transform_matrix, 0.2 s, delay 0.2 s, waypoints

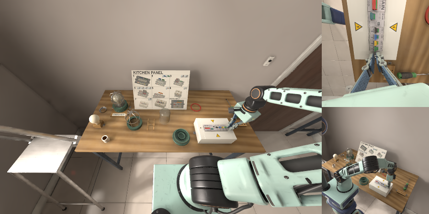R 331 -304 94, 0 -1 -100, 96 27 -1, 8. Base. Head 0 50. Camera -3 135 687, 64 0 -77, 0 -100 0
matrix: -0.274 0.962 -0.004 0.331 0.962 0.274 -0.015 -0.304 -0.013 -0.008 -1.000 0.094; gripper: 0.008
base: 0.000 0.000 0.000
head: -0.001 0.878

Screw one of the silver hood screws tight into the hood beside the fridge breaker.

matrix: 0.239 0.971 -0.001 0.332 0.971 -0.239 -0.012 -0.304 -0.012 0.002 -1.000 0.094; gripper: 0.000
head: 0.010 0.874
